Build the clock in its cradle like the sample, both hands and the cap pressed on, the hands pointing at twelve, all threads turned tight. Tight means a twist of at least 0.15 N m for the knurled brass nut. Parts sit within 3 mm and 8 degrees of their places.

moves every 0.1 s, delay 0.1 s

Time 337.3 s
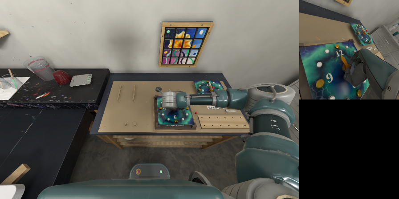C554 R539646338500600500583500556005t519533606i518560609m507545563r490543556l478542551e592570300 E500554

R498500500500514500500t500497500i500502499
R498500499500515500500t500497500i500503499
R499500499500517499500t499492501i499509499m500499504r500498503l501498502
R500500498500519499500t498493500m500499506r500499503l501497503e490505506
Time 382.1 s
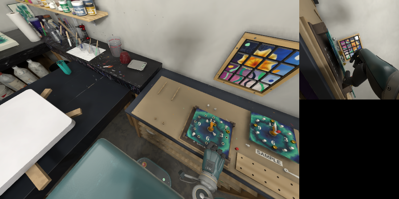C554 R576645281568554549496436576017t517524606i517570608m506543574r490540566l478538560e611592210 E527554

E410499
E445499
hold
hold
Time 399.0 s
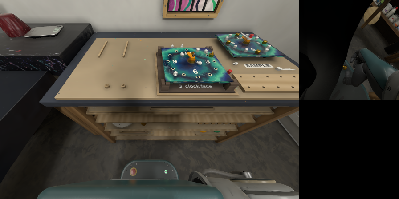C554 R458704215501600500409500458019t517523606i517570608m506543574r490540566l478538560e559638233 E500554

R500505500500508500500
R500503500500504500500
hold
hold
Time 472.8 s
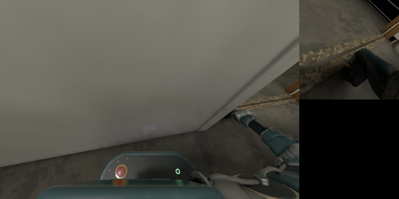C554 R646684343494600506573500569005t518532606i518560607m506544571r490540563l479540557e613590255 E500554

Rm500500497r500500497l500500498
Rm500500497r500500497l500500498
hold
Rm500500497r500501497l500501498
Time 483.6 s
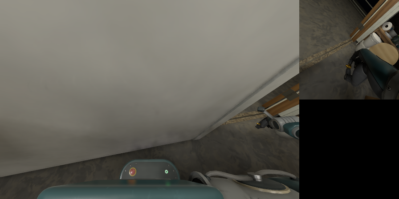C554 R679664315500600500585500553005t518532607i519560608m506545563r490543556l478542550e622568243 E500554

R499480499e499484501
R499477499e499481501
R499477500e499481502
R498481499e499484502
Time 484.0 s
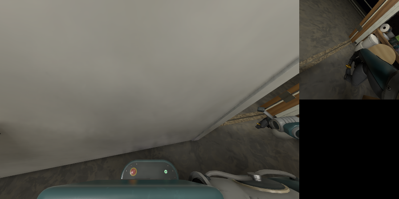C554 R679665315499600500585500553005t518532607i519560608m506545563r490543556l478542550e621568243 E500554

R499484499e499487502
R499488499e499491502
R499491500
Re499499501
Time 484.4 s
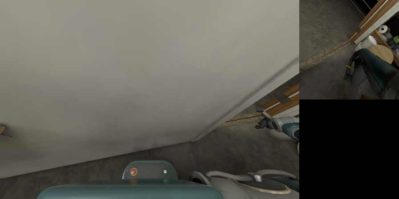C554 R679666316499600500585501553005t518532607i519560608m506545563r490543556l478542550e621570244 E500554

hold
hold
hold
R498498499
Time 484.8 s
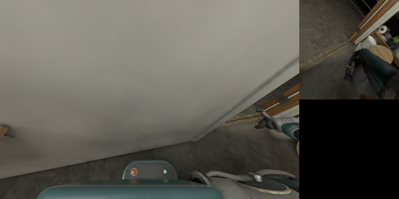C554 R679667316499600500585500553005t518532607i519560608m506545563r490543556l478542550e621571244 E500554

hold
R499497499
R499495499e499499501
R499490499t501503499e499494501
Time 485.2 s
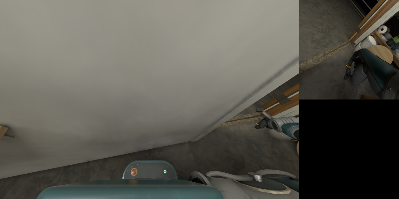C554 R679666315499600500585501553005t518532607i519560608m506545563r490543556l478542550e621570244 E500554

R499486499e499490501
R498483499e500487501
R498480499e500484500
R499475499e500480500
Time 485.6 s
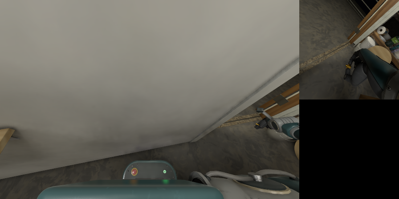C554 R679666315499600500585500553005t519532607i519559608m506545563r490543556l478542550e621571244 E500554

R499472499e500477500
R499471499e500476500
R498475499e500480501
R498477499e499481501
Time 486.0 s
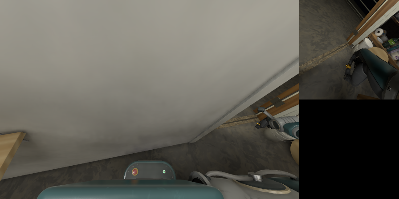C554 R679664315500600500585500553005t519532607i519559608m506545563r490543556l478542550e621570243 E500554

R498476499e499480501
R499475500e499479501
R499477499e499481501
R498477499e499481501
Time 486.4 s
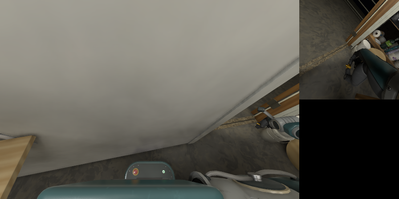C554 R679665316499600500585500553005t519532607i519559608m506545563r490543556l478542550e621570243 E500554

R498476499e499480501
R498474499e499479501
R499475499e499479501
R499474499e500479501
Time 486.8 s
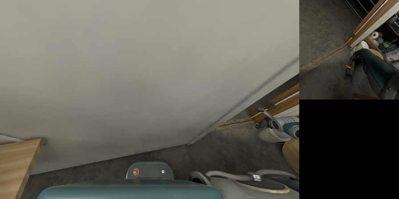C554 R679665315499600500585500553005t519532607i519559608m506545563r490543556l478542550e621569243 E500554

R498477500e499482501
R498477499e499481501
R498477498e499480501
R499474499e500479501
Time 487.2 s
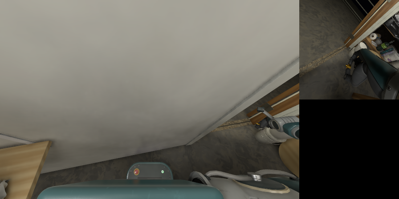C554 R679665315499600500585500553005t519532607i519559608m506545563r490543556l478542550e621569243 E500554

R498476499e500481501
R498478499e499482501
R498478499e499482501
R498477499e499481501
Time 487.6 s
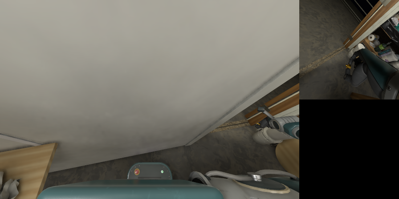C554 R679665315499600500585500553005t519532607i519559608m506545563r490543556l478542550e621569243 E500554

R498476499e499481501
R499475499e499479501
R498477499e499481501
R498476499e499481501
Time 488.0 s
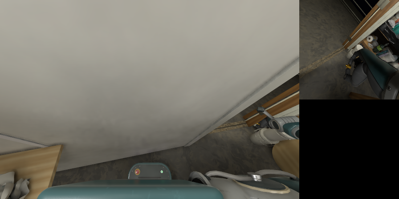C554 R679665316499600500585500553005t519532607i519559608m506545563r490543556l478542550e621569243 E500554

R498476498e499480501
R499475499e499479501
R498476499e499481501
R498477499e499482501
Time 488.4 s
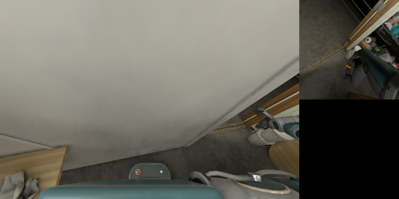C554 R679665316499600500585500553005t519532607i519559608m506545563r490543556l478542550e621570243 E500554

R498479498t499504498e499482502
R498481499e499485503
R498485499e499489502
R498489499e499493502
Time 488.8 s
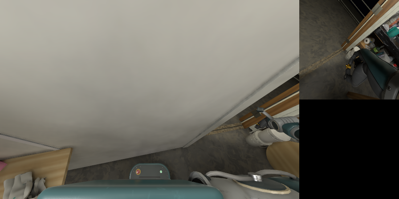C554 R679666315499600500585500553005t518532607i519559608m506545563r490543556l478542550e621570244 E500554

R498493499
hold
hold
hold
R498489492499501499500
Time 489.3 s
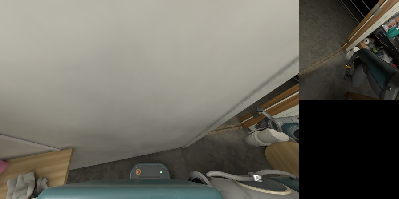C554 R679666316499600500585501553005t518532607i519559608m506545563r490543556l478542550e621570244 E500554

R499479486497502498500
R500469480496503497500
R499465477495503497500
R500461475494503497500
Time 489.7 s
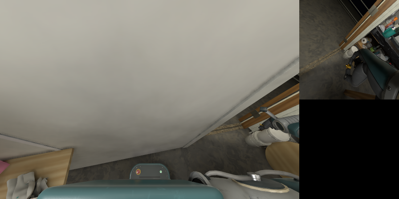C554 R679658310503600496586500551005t518532607i519559608m506545563r490543556l478542550e622557240 E500554

R500459473494504497500
R499460471494504497500
R497461469494504497500
R494464467493505497500
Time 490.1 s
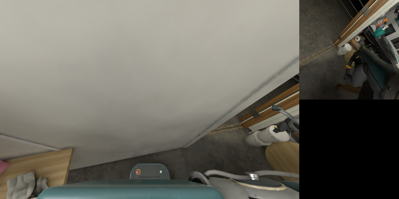C554 R680643300506599489588500547005t518532607i519559608m506545563r490543556l478542550e622542237 E500554

R491467465491505497500
R488471464491505497500
R487475463491505496500
R487479466492504497500
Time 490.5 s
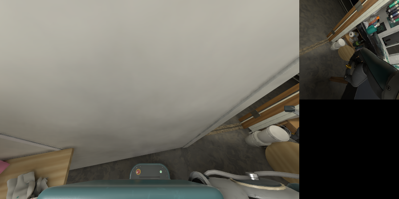C554 R678630286510597477591500541005t518532607i519559608m506545563r490543556l478542550e617525234 E500554

R488482471493504497500
R490485477494503498500
R492489483495502499500
R495494490
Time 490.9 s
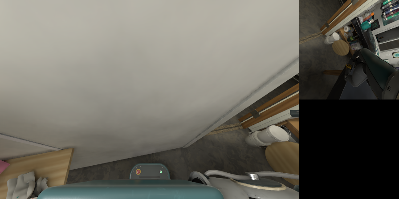C554 R673621273513593467593500536005t518532607i519559608m506545563r490543556l478542550e612514231 E500554

hold
R499499499
hold
B499500499
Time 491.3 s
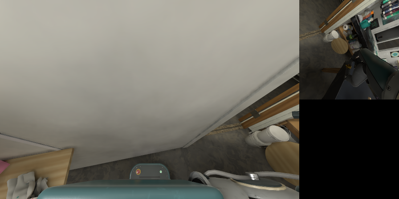C554 R673620271513593465594500535005t518532607i519559608m506545563r490543556l478542550e611513231 E500554

B494504491
B485510476
B473519458
B463526443
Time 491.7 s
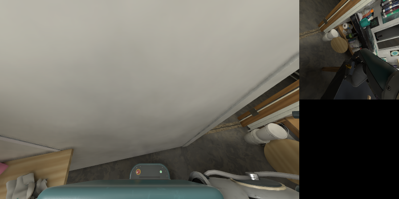C554 R672621270513593465594501535005t518532607i519559608m506545563r490543556l478542550e609512225 E500554

Rt500505497i500494496 B456531433
B454533429
B455532429
B459530435
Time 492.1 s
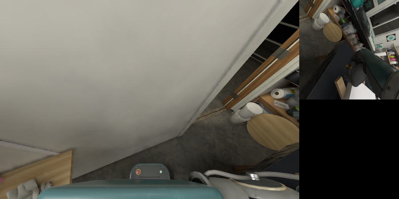C554 R672620271513593465594500535005t518532607i518560607m506545563r490543556l478542550e611512231 E500554

B465525444
R499501502 B473519458
B484511475
B494504490
